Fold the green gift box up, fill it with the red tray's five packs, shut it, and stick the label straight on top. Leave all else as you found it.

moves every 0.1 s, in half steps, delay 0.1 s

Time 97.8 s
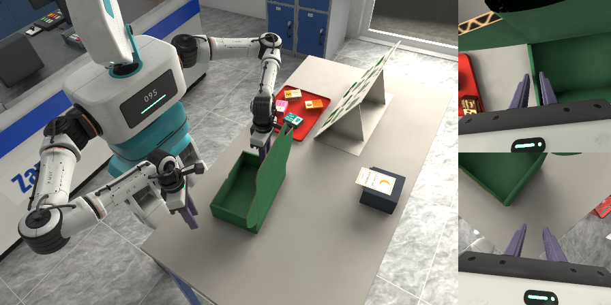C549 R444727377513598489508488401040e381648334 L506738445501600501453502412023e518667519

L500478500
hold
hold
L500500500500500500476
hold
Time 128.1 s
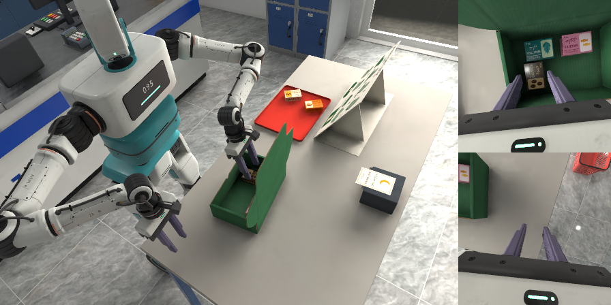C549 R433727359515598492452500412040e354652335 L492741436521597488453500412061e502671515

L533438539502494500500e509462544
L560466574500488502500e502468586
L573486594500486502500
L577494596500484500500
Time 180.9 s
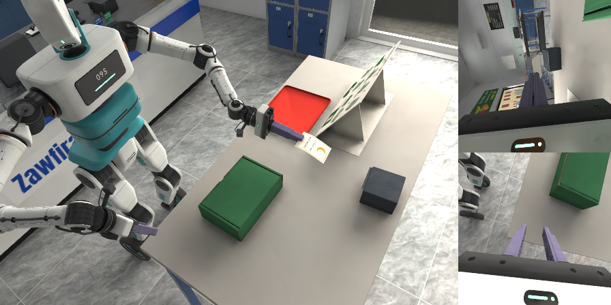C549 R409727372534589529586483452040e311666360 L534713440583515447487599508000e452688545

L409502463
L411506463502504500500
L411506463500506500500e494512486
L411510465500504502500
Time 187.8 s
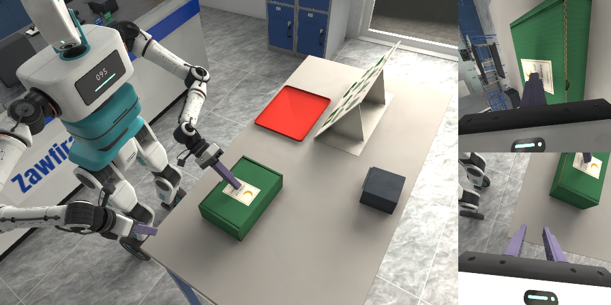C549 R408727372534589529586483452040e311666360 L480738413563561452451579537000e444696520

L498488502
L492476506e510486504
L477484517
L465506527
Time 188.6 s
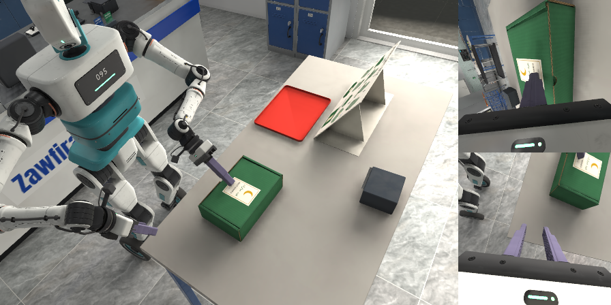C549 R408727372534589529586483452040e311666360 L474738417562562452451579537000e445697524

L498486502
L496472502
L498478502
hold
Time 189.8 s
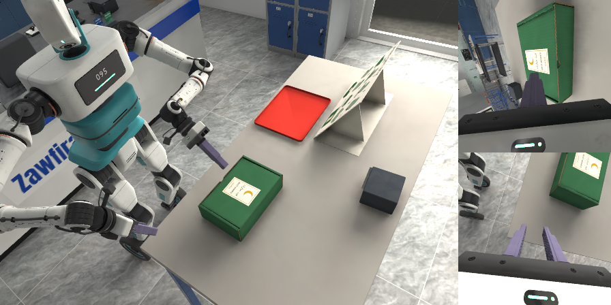C549 R409727372534589529586483452040e311666360 L469721427562562452451579537000e448693530

L480430553502500500540e519470525
L487456534502498500540
L496484512500498500540
L500498500500500500540
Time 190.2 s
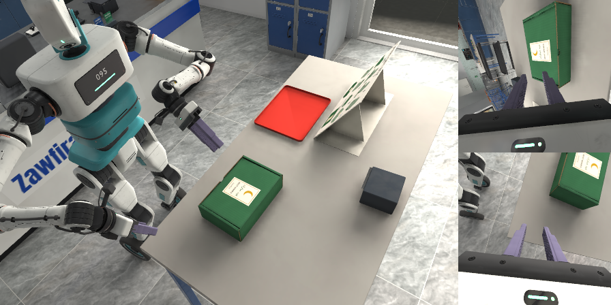C549 R408727372534589529586483452040e311666360 L466709436562562452451579537057e452688535

L502500498500500500523
L500500500
hold
L500500500
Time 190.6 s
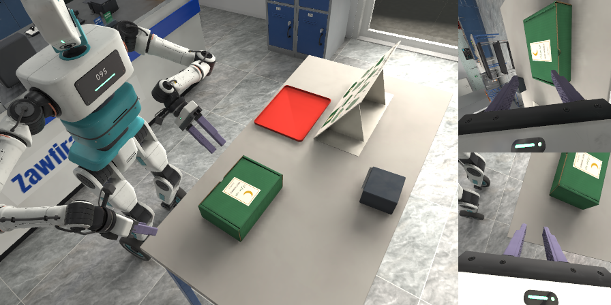C549 R408727372534589529586483452040e311665360 L466709436562562452451579537080e452688535

hold
hold
hold
hold
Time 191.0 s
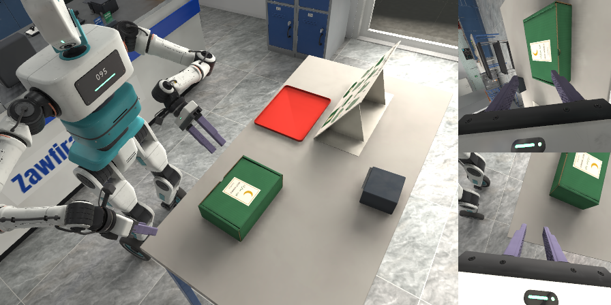C549 R409727372534589529586483452040e311665360 L466709436562562452451579537080e452688535

hold
hold
hold
hold
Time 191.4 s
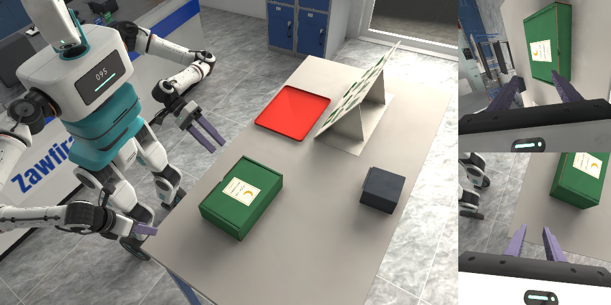C549 R409727372534589529586483452040e311665360 L466709436562562452451579537080e452688535

done
